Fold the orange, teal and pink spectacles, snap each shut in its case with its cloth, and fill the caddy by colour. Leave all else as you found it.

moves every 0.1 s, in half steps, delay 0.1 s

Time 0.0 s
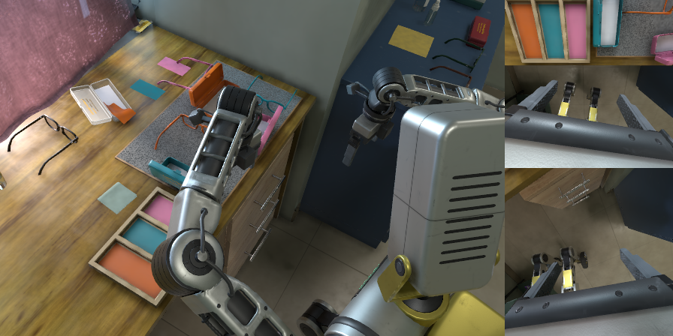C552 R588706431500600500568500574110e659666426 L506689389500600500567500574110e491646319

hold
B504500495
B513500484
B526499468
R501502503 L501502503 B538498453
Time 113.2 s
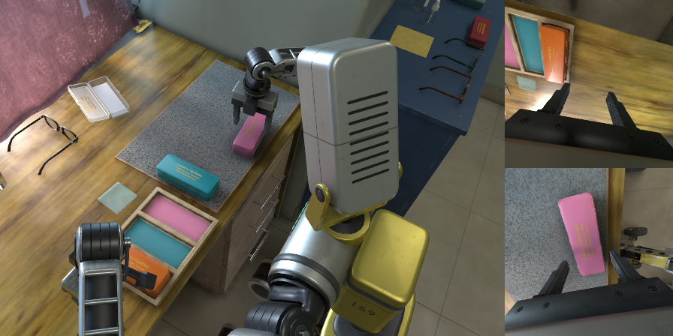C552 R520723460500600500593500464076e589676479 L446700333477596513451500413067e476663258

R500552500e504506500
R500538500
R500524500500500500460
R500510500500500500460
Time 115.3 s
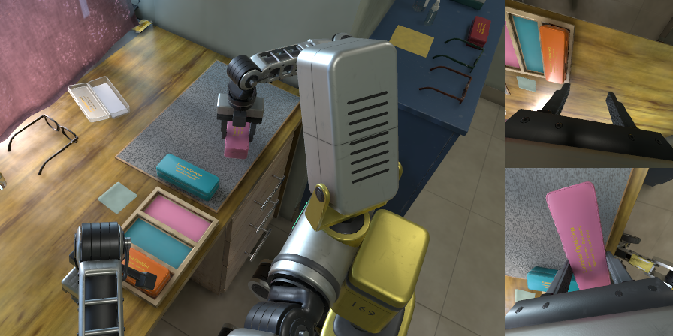C552 R509716441500600501600500501059e573669479 L446700333477597513451500413067e476663258

R448502407500444500500
R448500407499444502500
R448500407497444501500
R446500406499444502500e409488449
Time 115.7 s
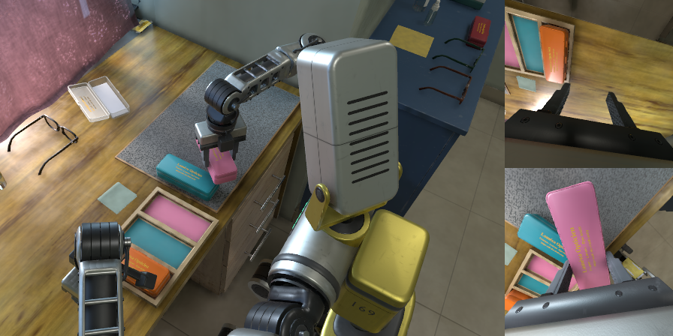C552 R497716418500600500588500547059e546667470 L446700333477596513451500413067e476663258

R446500406500444500500
R448500407500446500500
R450508411499448502500
R457516420499452502500
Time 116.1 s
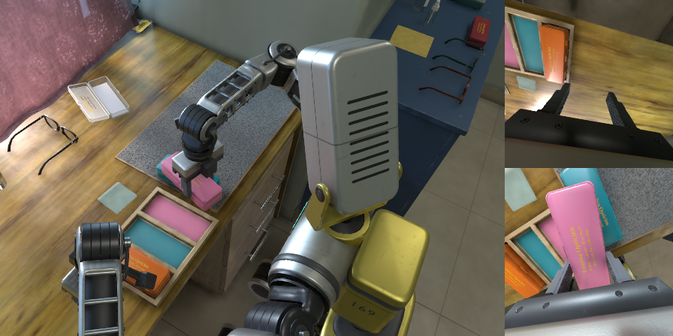C552 R487716401501600500566499575059e532665460 L446700333477597513451500413067e476663258

R471524446499468502500
R484526473499484502500
R494518491500494500500
R498506499500498500500
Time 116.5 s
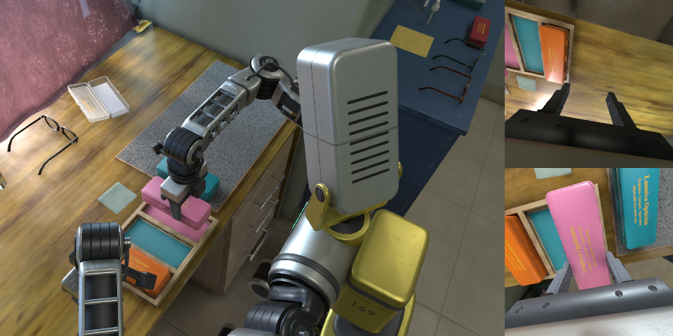C552 R481721391500600500549500587059e522669450 L446700333477597513451500413067e476663258

R500500500
hold
R500502500
R500514500
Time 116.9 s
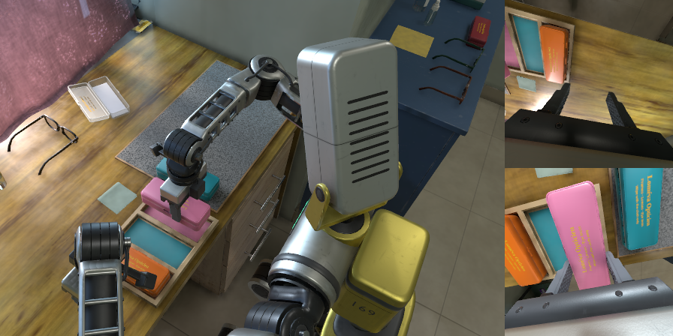C552 R481722391500600500549500587059e522669450 L446700333477597513451500413067e476663258

R502530501
R502542501
R499548502
R500542500
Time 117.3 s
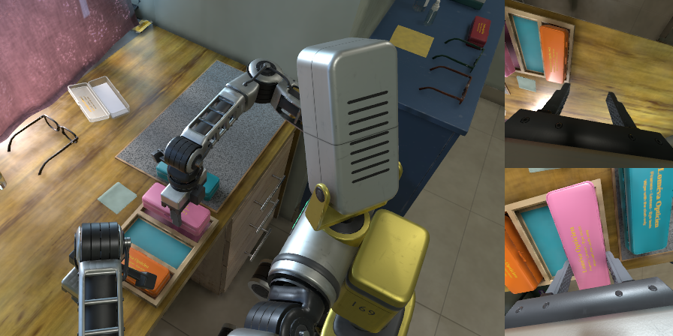C552 R481728391500600500549500587059e522672450 L446700333477596513451500413067e476663258

R500528500
R500514500
R500504500500500500510
R500504500500500500508
